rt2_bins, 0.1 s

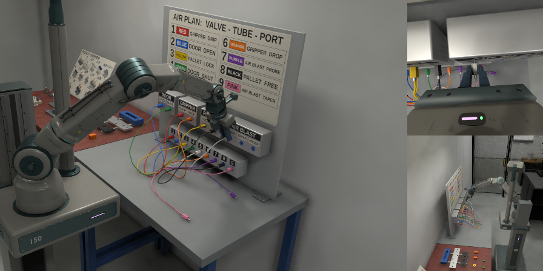R 198 684 1075, 1 47 -88, 100 0 1, 15. Base. Camera 1135 -384 1686, -65 65 -40, 68 73 8

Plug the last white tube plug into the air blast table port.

0 128 123 128 128 128 128 255 128 128 128
